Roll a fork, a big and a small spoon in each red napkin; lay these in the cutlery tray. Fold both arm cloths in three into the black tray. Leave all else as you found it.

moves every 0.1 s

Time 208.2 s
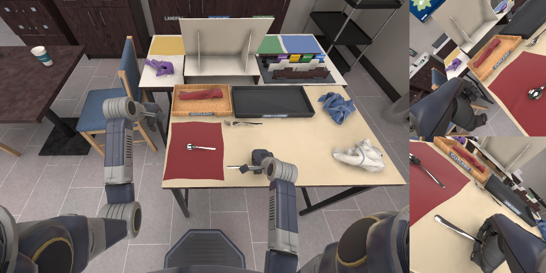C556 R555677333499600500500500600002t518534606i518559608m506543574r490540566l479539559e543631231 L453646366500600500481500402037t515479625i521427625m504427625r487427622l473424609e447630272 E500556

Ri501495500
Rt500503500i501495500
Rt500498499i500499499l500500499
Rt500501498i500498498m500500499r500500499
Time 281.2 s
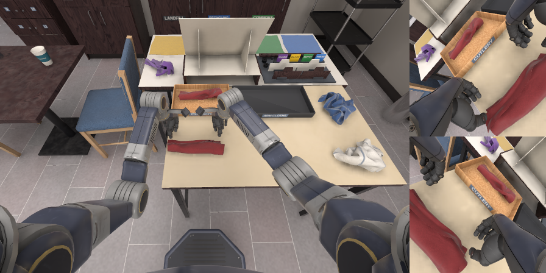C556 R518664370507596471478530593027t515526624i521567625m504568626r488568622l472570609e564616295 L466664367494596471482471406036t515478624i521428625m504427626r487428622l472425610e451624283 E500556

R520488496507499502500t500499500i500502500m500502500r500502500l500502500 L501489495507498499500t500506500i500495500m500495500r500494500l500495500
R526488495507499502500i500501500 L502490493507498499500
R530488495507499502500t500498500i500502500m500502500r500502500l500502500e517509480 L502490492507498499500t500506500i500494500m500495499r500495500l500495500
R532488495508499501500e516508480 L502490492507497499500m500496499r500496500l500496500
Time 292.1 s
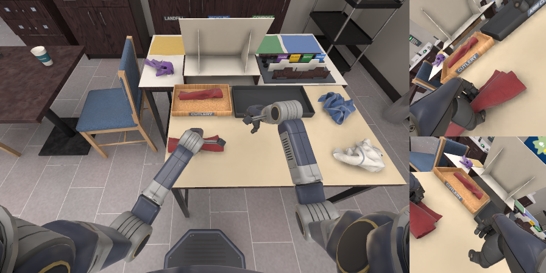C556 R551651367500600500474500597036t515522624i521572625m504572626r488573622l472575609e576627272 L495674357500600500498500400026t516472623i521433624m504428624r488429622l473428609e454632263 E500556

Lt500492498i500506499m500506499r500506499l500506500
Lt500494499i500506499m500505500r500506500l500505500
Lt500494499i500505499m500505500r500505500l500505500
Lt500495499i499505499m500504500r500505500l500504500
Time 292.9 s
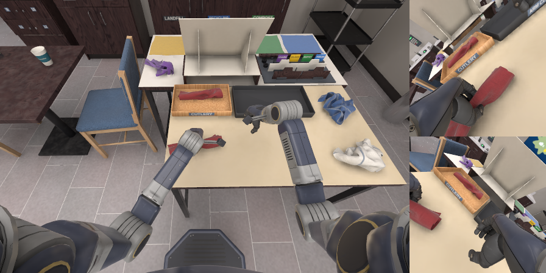C556 R551651367500600500474500597036t515522624i521572625m504572626r488573622l472575609e576627272 L495674357499600500498500400003t517459621i521443624m504440624r488441622l473439609e454632263 E500556

L499498499m500503500r500504499l500503500
L500496499t500493498i500506499m500503500l500503500
L500494499500499499500t500492497i500507498m500503499r500504500l500503500
L500493499t500494498i500506498r500504500
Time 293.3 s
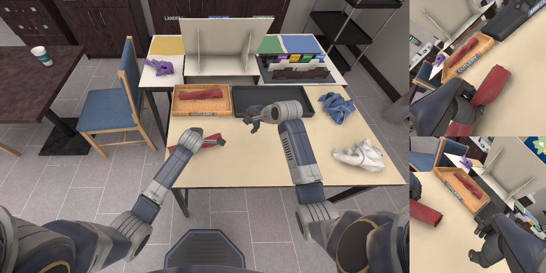C556 R551651367500600500474500597036t515522624i521572625m504572626r488573622l472575609e576627272 L495673357500600500499500400001t517460622i521444625m504443624r487443622l472443610e454632263 E500556

L499492499t499498500i500503499m500501500l500502500
L499491500t499499500r500503499
L499490501t499496499i500504499
L500490502499500500500t500493498i500505499m500502500r500503499l500501500
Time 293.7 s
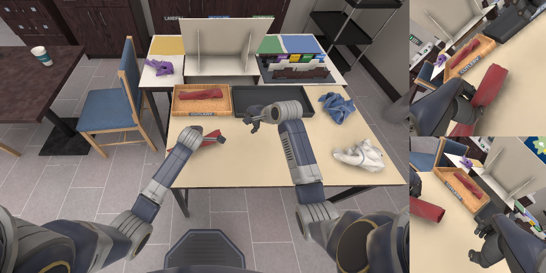C556 R551651367500600500474500597036t515522624i521572625m504572626r488573622l472575609e576627272 L495670357500600500499500400002t516461623i521444624m504444624r487446622l472445610e454632264 E500556

L500489503498500500500t500492497i499506498
L500488503498499500500t500490496i499507497m500503499l500501500
L500488503498499500500t500488495i499508497m501503499
L500488503t500488496
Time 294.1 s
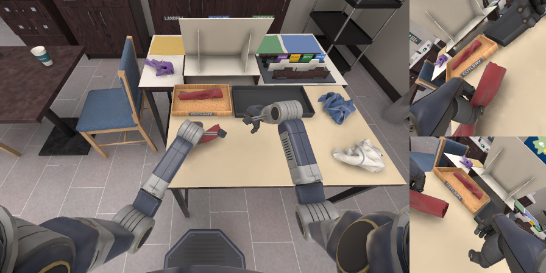C556 R551651367500600500474500597036t515522624i521572625m504572626r488573622l472575609e576627272 L496665358500600497500497400000t517461623i520445624m504445624r487446622l472446610e455631268 E500556

L500489503498500500500
L500491503l500501500
L500494501499499500500t500488496m500503499r501503500
L499496500
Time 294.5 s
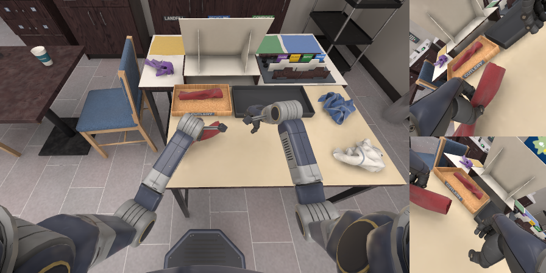C556 R551651367500600500474500597036t515522624i521572625m504572626r488573622l472575609e576627272 L496662360500600495500495400000t517460623i520445625m505445624r487446622l472447610e456630271 E500556

hold
Lt500487495i500509497
hold
Lr500503499
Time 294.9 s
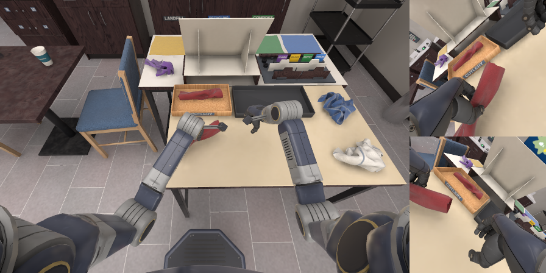C556 R551651367500600500474500597036t515522624i521572625m504572626r488573622l472575609e576627272 L496661360500600495501495400000t517461623i521445625m504445625r487447623l472447610e456630271 E500556

Lm500504498l500501500
hold
hold
L498498499500502500500
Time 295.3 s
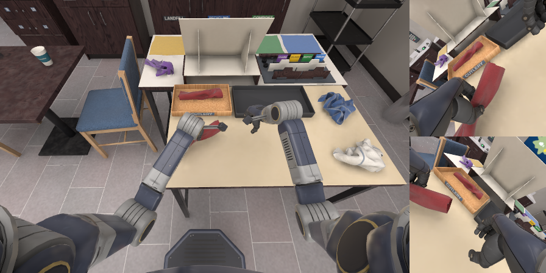C556 R550651367500600500474500597036t515522624i521572625m504572626r488573622l472575609e576627272 L496661360500600495501495400000t517461623i521445625m504446625r487447623l472448610e456630271 E500556

L495497500499503501500
L491496502498506501500
L488494503498508501500
L485493503498509502500
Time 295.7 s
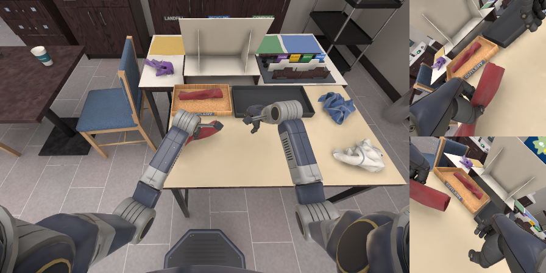C556 R550651367500600500474500597036t515522624i521572625m504572626r488573622l472575609e576627272 L492660361498600492493492401000t517461623i521445625m504446625r487447623l472448610e455629272 E500556

L484493503498510502500
L483493504497511502500
L484493504497511502500
L484493504497510502500
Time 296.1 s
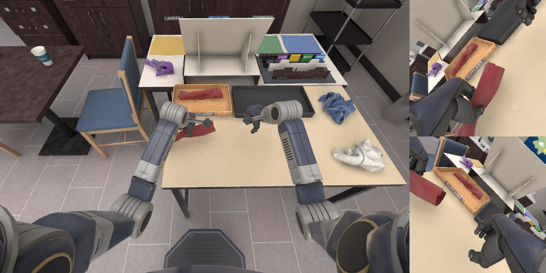C556 R551651367500600500474500597036t515522624i521572625m504572626r488573622l472575609e576627272 L485657363494599489477488403000t517461623i521445625m504446625r487448623l472448610e453628275 E500556

L484493503497510503500
L484493503498511503500
L484494503497511502500
L485493503497509502500
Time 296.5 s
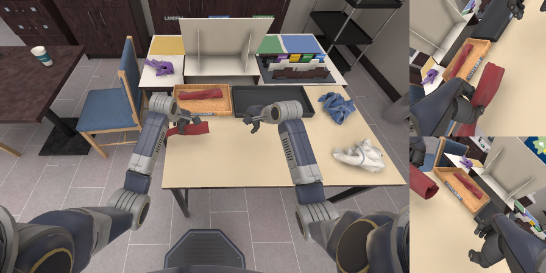C556 R551651367500600500474500597036t515522624i521572625m504572626r488573622l472575609e576627272 L479655364488598487464483408000t517461623i521445625m504446625r487448623l472448610e451627279 E500556

L487493503498508502500
L490495502498507501500
L493497501499504501500
L497498499500502501500
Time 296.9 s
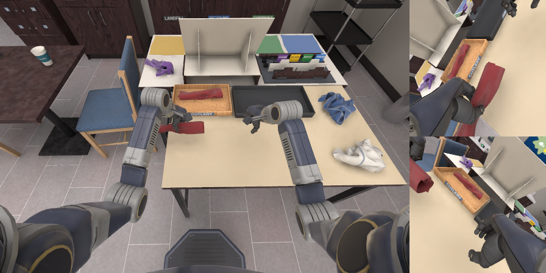C556 R551651367500600500474500597036t515522624i521572625m504572626r488573622l472575609e576627271 L474653366485598484455479413000t517461623i521445625m504446625r487448623l472448610e450625282 E500556

hold
hold
hold
hold
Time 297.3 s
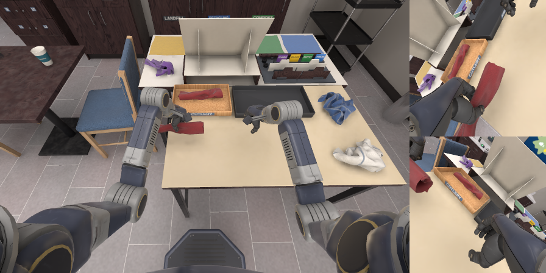C556 R551651367500600500474500597036t515522624i521572625m504572626r488573622l472575609e576627272 L473653365484597485454479414000t517461623i521445625m504446624r487448623l472448610e450625282 E500556

hold
B501499500
B502498500
B503497500
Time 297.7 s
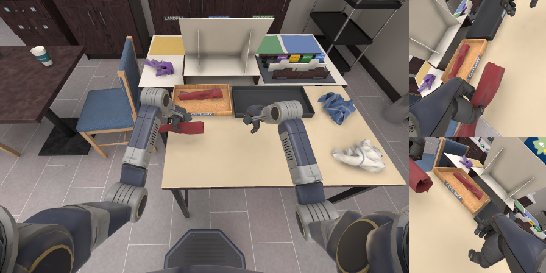C556 R551651367500600500474500597036t515522624i521572625m504572626r488573622l472575609e576627272 L474653366484598485454479414000t517461623i521445625m504446624r487448623l472448610e450625283 E500556

B504496500
B505495500
B506494500
B507493500
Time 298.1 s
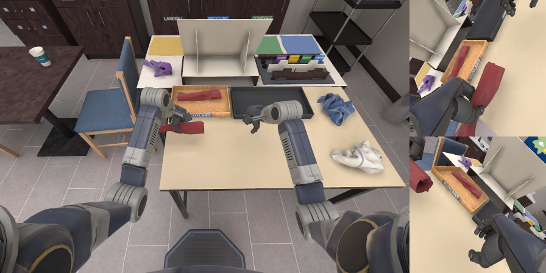C556 R551651367500600500474500597036t515522624i521572625m504572626r488573622l472575609e576627272 L474653366484598485454479414000t517461623i521445625m504446624r487448623l472448610e450625282 E500556

B507493500
B507493500
B507493500
B507493500
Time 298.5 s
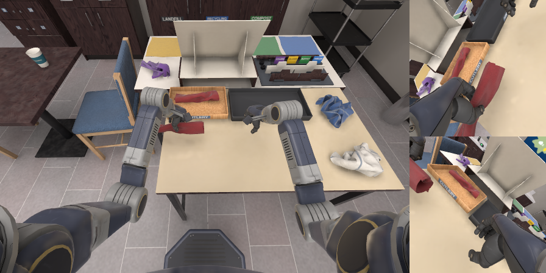C556 R551651367500600500474500597036t515522624i521572625m504572626r488573622l472575609e576627271 L473653365484597485454479414000t517461623i521445625m504446624r487448623l472448610e450625282 E500556

B507493500
B507494500
B506494500
B505495500
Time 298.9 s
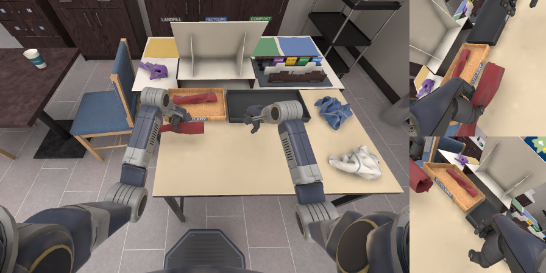C556 R550651367500600500474500597036t515522624i521572625m504572626r488573622l472575609e576627271 L473653365484597485454479414000t517461623i521445625m504446625r487448623l472448610e450625282 E500556

B504496500
B504497500
L499499499 B503498500
hold
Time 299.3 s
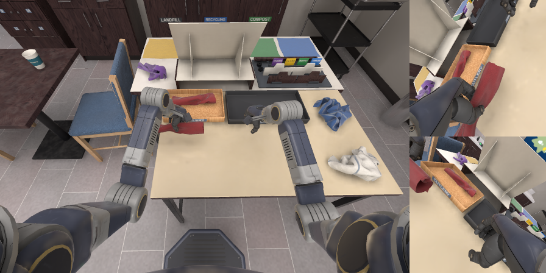C556 R550651367500600500474500597036t515522624i521572625m504572626r488573622l472575609e576627271 L473653365484597485454479414000t517461623i521445625m504446624r487448623l472448610e450625282 E500556

B500499500
B501498500
B502498500
B503497500
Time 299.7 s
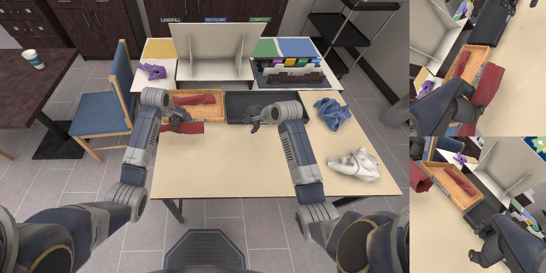C556 R551651367500600500474500597036t515522624i521572625m504572626r488573622l472575609e576627272 L473653366484598485454479414000t517461623i521445625m504446624r487448623l472448610e450625283 E500556

B504496500
B505495500
B506494500
B507493500
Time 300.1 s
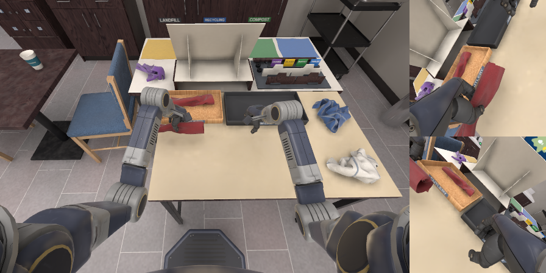C556 R551651367500600500474500597036t515522624i521572625m504572626r488573622l472575609e576627272 L473653366484598485454479414000t517461623i521445625m504446624r487448623l472448610e450625282 E500556

B507493500
B507493500
B507493500
B507493500
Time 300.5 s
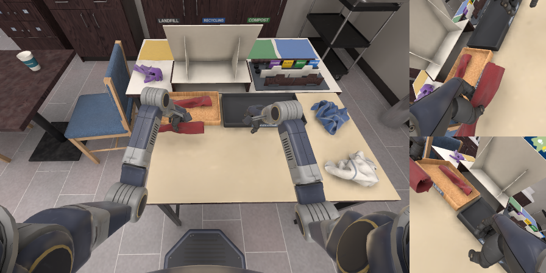C556 R551651367500600500474500597036t515522624i521572625m504572626r488573622l472575609e576627271 L473653366484597485454479414000t517461623i521445625m504446624r487448623l472448610e450625282 E500556

B507493500
B507494500
B506494500
B505495500
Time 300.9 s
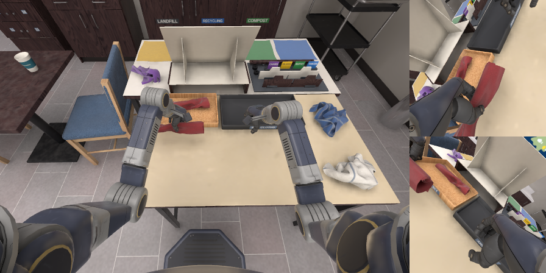C556 R550651367500600500474500597036t515522624i521572625m504572626r488573622l472575609e576627271 L473653366484597485454479414000t517461623i521445625m504446624r487448623l472448610e450625282 E500556

B504496500
B504497500
B503497500
hold
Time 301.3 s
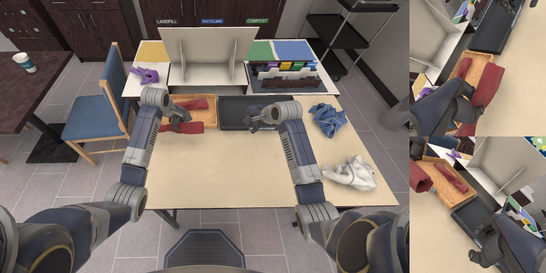C556 R551651367500600500474500597036t515522624i521572625m504572626r488573622l472575609e576627271 L473653366484597485454479414000t517461623i521445625m504446624r487448623l472448610e450625282 E500556

hold
B501499500
B502498500
B504496500
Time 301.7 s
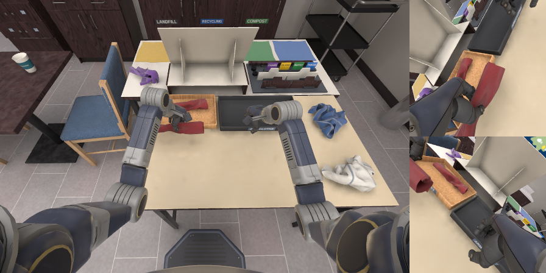C556 R551651367500600500474500597036t515522624i521572625m504572626r488573622l472575609e576627272 L474653366484598485454479414000t517461623i521445625m504446624r487448623l472448610e450625283 E500556

B505495500
B506494500
B506494500
B507493500
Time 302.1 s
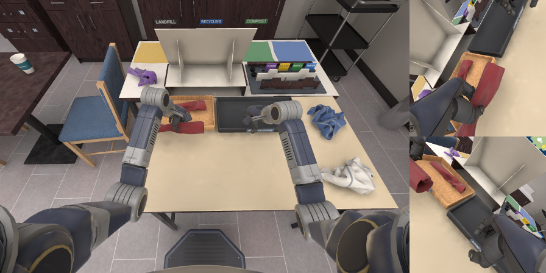C556 R550651367500600500474500597036t515522624i521572625m504572626r488573622l472575609e576627271 L473653366484597485454479414000t517461623i521445625m504446624r487448623l472448610e450625282 E500556

B507493500
B507493500
B507494499
B506494499
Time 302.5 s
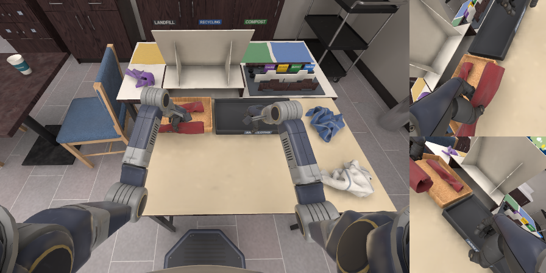C556 R551651367500600500474500597036t515522624i521572625m504572626r488573622l472575609e576627272 L473653366484597485454479414000t517461623i521445625m504446624r487448623l472448610e450625282 E500556

B505495500
B504496501
B503497500
B502498500
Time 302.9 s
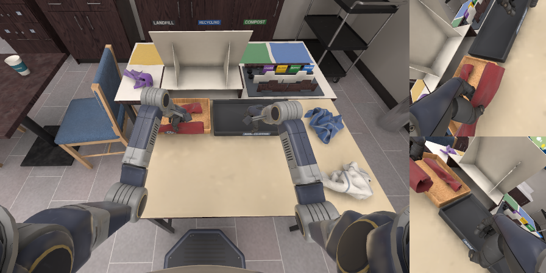C556 R550651367500600500474500597036t515522624i521572625m504572626r488573622l472575609e576627271 L473653365484597485454479414000t517461623i521445625m504446624r487448623l472448610e450625282 E500556

hold
hold
hold
L499500501499500500500
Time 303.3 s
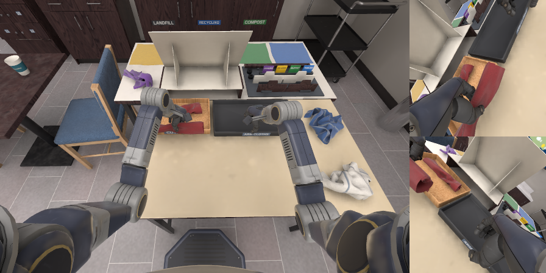C556 R551651367500600500474500597036t515522624i521572625m504572626r488573622l472575609e576627271 L473653366484597485454479414000t517461623i521445625m504446624r487448623l472448610e450625282 E500556

L500501504
L500502507497500500500
L500503510496500500500
L500503513496500500500
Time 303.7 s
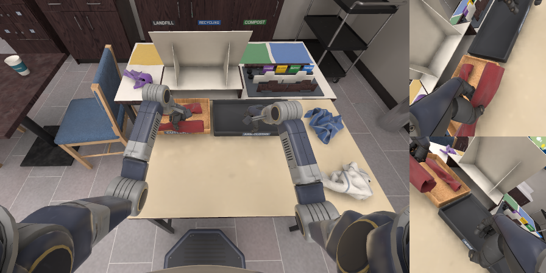C556 R551651367500600500474500597036t515522624i521572625m504572626r488573622l472575609e576627272 L473654368484597481454476415000t517461623i521445625m504446624r487448623l472448610e450622287 E500556

L500503514495500500500
L499503514495500499500
L499504513496500499500
L499505513496499500500
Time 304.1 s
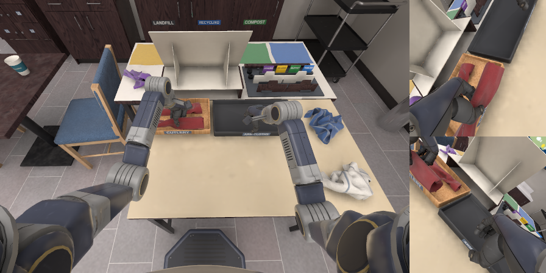C556 R551651367500600500474500597036t515522624i521572625m504572626r488573622l472575609e576627271 L473656375484595473454469417000t517461623i521445625m504446624r487448623l472448610e451617295 E500556

L500504512497500500500
L500504511498500500500
L500504510
L500504509499500500500
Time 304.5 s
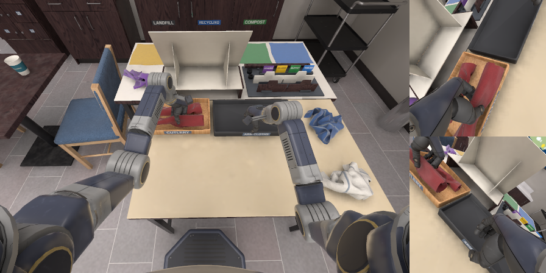C556 R551651367500600500474500597036t515522624i521572625m504572626r488573622l472575609e576627271 L473659380484594469454466418000t517461623i521445625m504446624r487448623l472448610e452611300 E500556

L500505508
L499505507
L499506506
L499508504
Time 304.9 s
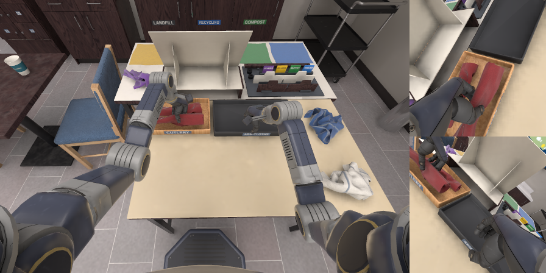C556 R551651367500600500474500597036t515522624i521572625m504572626r488573622l472575609e576627271 L473662384484594468454465419000t517461623i521445625m504446624r487448623l472448610e453607304 E500556

L500509502501500500500
L500509501502500500500
L500508501503500500500
L499508502503500500500
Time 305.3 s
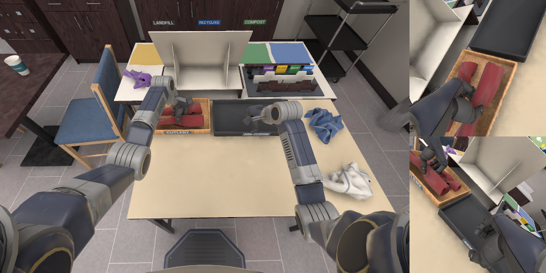C556 R551651367500600500474500597036t515522624i521572625m504572626r488573622l472575609e576627271 L473666385484594470454466418000t517461623i521445625m504446624r487448623l472448610e453608304 E500556

L499506503504500500500
L499505504505500500500
L499504504505500500500
L500503505506500500500
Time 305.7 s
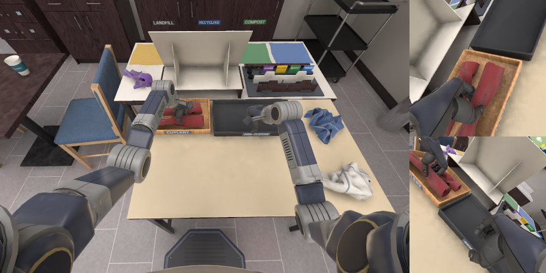C556 R551651367500600500474500597036t515522624i521572625m504572626r488573622l472575609e576627271 L473669388484596476454472416000t517461623i521445625m504446624r487448623l472448610e453609303 E500556

L500503505506500500500
L499502505506500500500
L499502504506500500500
L500501504506500500500
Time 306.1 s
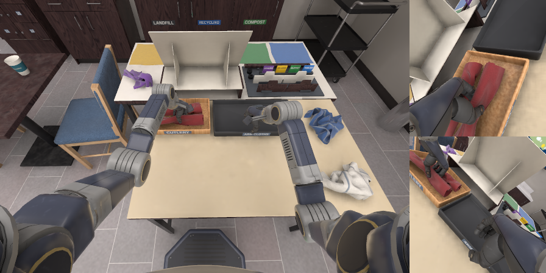C556 R551651367500600500474500597036t515522624i521572625m504572626r488573622l472575609e576627271 L473671391484598485454479414000t517461623i521445625m504446624r487448623l472448610e453611301 E500556

L500500504506500500500m500503499
L500500503504500500500
L499500501502500500500
L500499500
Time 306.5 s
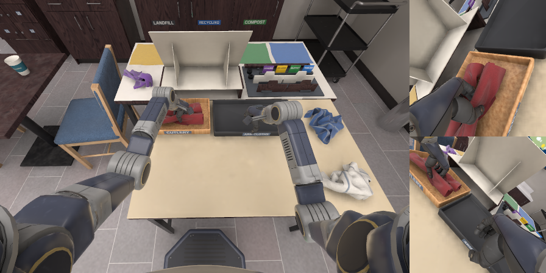C556 R551651367500600500474500597036t515522624i521572625m504572626r488573622l472575609e576627271 L473671393484598491454484413000t517461623i521445625m504446625r487448623l472448610e453612300 E500556

hold
hold
hold
L499500499
L499501499
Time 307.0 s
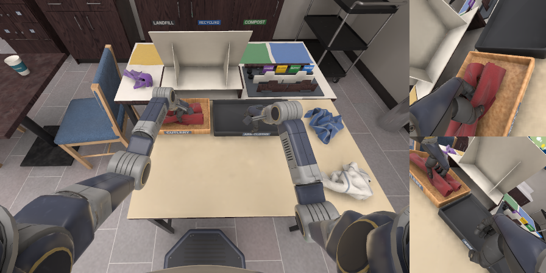C556 R551651367500600500474500597036t515522624i521572625m504572626r488573622l472575609e576627271 L473672393484598491454485413000t517461623i521445625m504446625r487448623l472448610e453612300 E500556

L500500498t499493497i500504498m500500499r500499499l500496500
Lt499500500i500499500m500496500r500495499l500493500
L500498497t498514502i500486501m500486501r500483500l499485500
Lt498523502i500479501m500480501r501480500l499483500
